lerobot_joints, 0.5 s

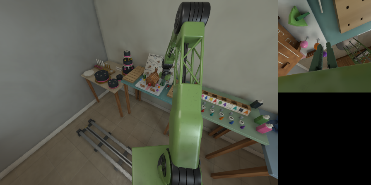R joints 10 43 106 0 41 35, 784 -126 950, -18 4 -98, -70 -70 10, 13. Torso joints 710. Base. Camera 21 190 1632, 70 -5 -71, -7 -100 0
{"j1.pos": 10.0, "j2.pos": 43.3, "j3.pos": 106.2, "j4.pos": 0.5, "j5.pos": 41.3, "j6.pos": 35.0, "grip.pos": 12, "t1.pos": 709.6, "forward.pos": 0.0, "left.pos": 0.0, "turn_left.pos": 0.0}

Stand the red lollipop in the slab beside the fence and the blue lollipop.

{"j1.pos": 17.7, "j2.pos": 52.5, "j3.pos": 91.8, "j4.pos": 12.3, "j5.pos": 60.0, "j6.pos": 18.0, "grip.pos": 13, "t1.pos": 709.7, "forward.pos": 0.1, "left.pos": 0.1, "turn_left.pos": 0.0}
